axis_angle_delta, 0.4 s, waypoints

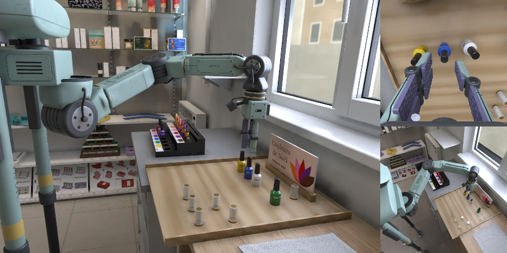R 760 -14 123, -1 0 -100, -9 -100 0, 35. Base. Camera 390 -801 402, 21 95 -25, 98 -21 2

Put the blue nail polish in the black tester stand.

position: 0.0 -0.2 -5.2; rotation: -0.46 -0.89 -0.03 0.4
